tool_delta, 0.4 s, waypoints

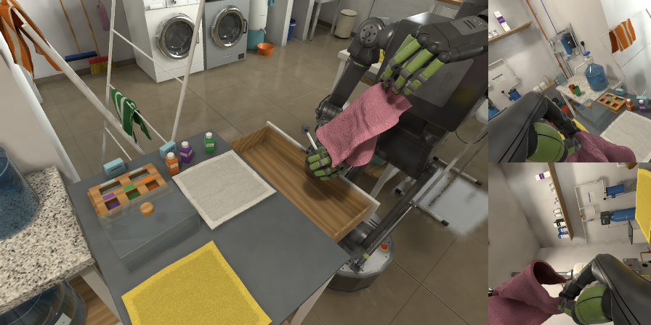R 255 431 490, 33 -78 -53, -79 8 -61, 0, tips 17 38 125, 21 51 126, 8 51 126, -12 47 121, -27 49 109. L 277 214 451, -39 91 14, 90 34 28, 0, tips 16 -37 125, 22 -53 126, 8 -50 126, -13 -47 122, -28 -49 109. Base. Camera 1495, 4 70 72, 100 -6 0

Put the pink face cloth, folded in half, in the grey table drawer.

R506501498499495498501t503541478i497475488m496487493r500500500l499500500 L497502501499500500500t504459478i495527487m497512493r500500500l500499500 B500500500
